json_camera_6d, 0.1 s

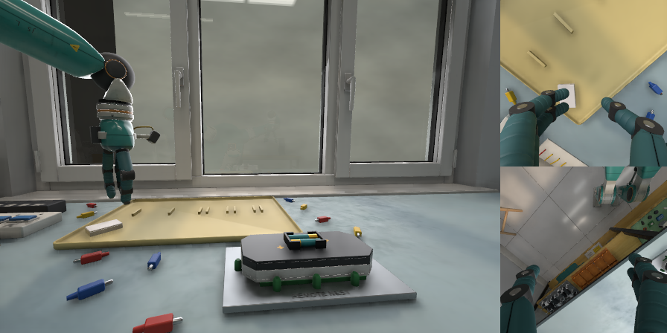R 369 -51 -35, 0 99 10, -83 -6 56, 126, tips 0 -75 146, 12 74 147, -12 74 147. L -267 54 413, -2 99 13, 71 10 -70, 47, tips 0 35 145, 12 -29 146, -12 -29 147. Base. Head 34 6. Camera 183, 0 -100 -10
{"right": {"position": [0.369, -0.051, -0.035], "rotation": [-0.563, 0.084, -0.822, -0.826, -0.056, 0.560], "gripper": 0.126, "thumb": [0.000, -0.075, 0.146], "index": [0.012, 0.074, 0.147], "middle": [-0.012, 0.074, 0.147]}, "left": {"position": [-0.267, 0.054, 0.413], "rotation": [0.702, -0.078, 0.708, 0.712, 0.101, -0.695], "gripper": 0.047, "thumb": [0.000, 0.035, 0.145], "index": [0.012, -0.029, 0.146], "middle": [-0.012, -0.029, 0.147]}, "base": [0.000, 0.000, 0.000], "head": [0.598, 0.099]}

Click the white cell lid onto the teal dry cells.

{"right": {"position": [0.369, -0.051, -0.035], "rotation": [-0.563, 0.084, -0.822, -0.826, -0.055, 0.560], "gripper": 0.126, "thumb": [0.000, -0.075, 0.146], "index": [0.012, 0.074, 0.147], "middle": [-0.012, 0.074, 0.147]}, "left": {"position": [-0.302, 0.080, 0.426], "rotation": [0.651, -0.082, 0.755, 0.759, 0.071, -0.647], "gripper": 0.046, "thumb": [0.000, 0.032, 0.145], "index": [0.012, -0.031, 0.146], "middle": [-0.012, -0.031, 0.147]}, "base": [0.000, 0.000, 0.000], "head": [0.598, 0.100]}
